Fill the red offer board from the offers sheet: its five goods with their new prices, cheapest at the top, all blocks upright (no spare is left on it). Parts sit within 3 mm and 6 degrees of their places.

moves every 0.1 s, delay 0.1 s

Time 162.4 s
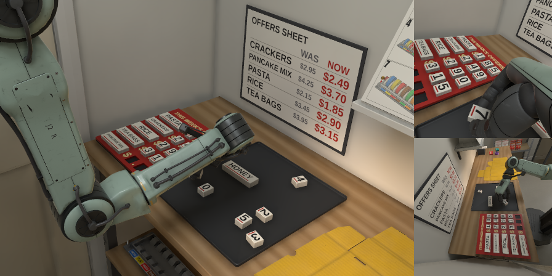C532 R496680496461592508518499598012t520533649i521576650m508552586r487548577e445645414

R473500514500476501500
R472499513500478501500
R472499513501479501500
R471500512500480501500
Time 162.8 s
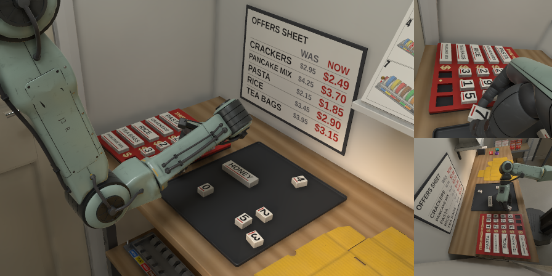C532 R484680502460592494482499598012t520533649i521576650m508552586r487548577e451643421

R470500511500481501500
R470499511500482501500
R470499511500484501500
R471500509500486501500
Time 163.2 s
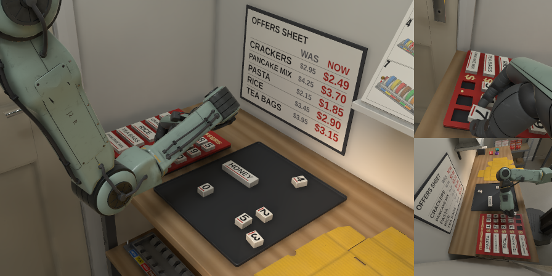C532 R471680507463591483455499589012t520533649i521576650m508552586r487548577e453642428

R473501507500488500500
R479503505500491500500
R485505503500494501500
R492504502
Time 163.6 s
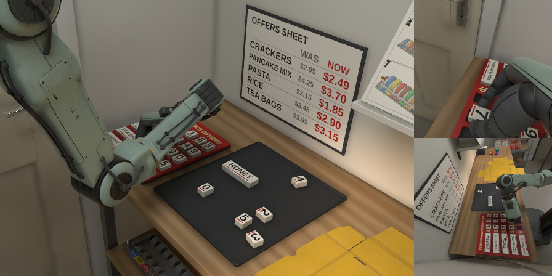C532 R461681510467591476440499580012t520533649i521576650m508552586r487548577e452641432

hold
hold
R500500499501500500500
hold
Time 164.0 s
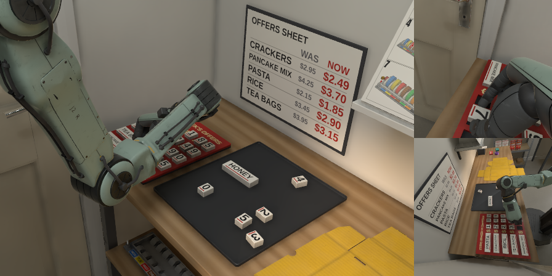C532 R460682511467591476439498580012t520533649i521576650m508552586r487548577e452641433

hold
R499504501499500499500
R498509501498499498500
R498509501
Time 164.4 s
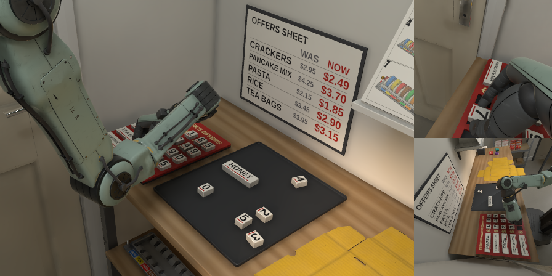C532 R459683511468591476439500579012t520533649i521576650m508552586r487548577e452641433

R500506500499500499500
R501503500
R500501500
hold
